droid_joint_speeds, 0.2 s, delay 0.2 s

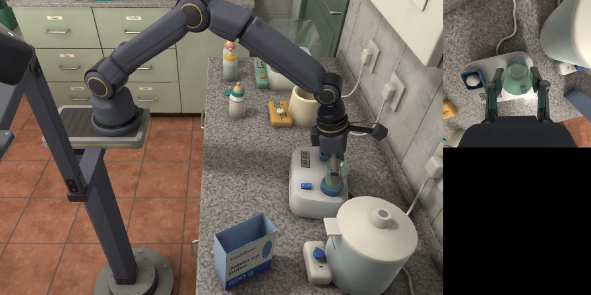R joints 18 46 -2 73 2 44 -2, 670 -193 136, 28 -9 -96, -32 -95 0, 50. Camera 391 -760 743, 1 73 -68, 100 0 1

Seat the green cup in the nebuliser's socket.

[0.00, 0.00, 0.00, 0.01, 0.00, -0.01, 0.00, 0.05]
